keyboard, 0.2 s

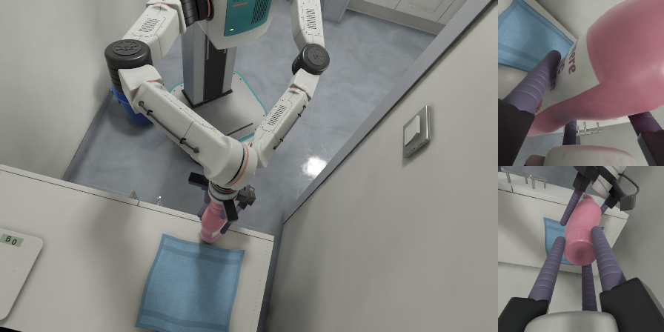R 42 798 261, -1 100 0, 69 1 72, 48. L 21 950 257, -53 17 -83, -50 -86 14, 85. Camera 1046, 13 90 42, 99 -14 0

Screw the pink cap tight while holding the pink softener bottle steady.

R> w1 q1 x12 L> x9
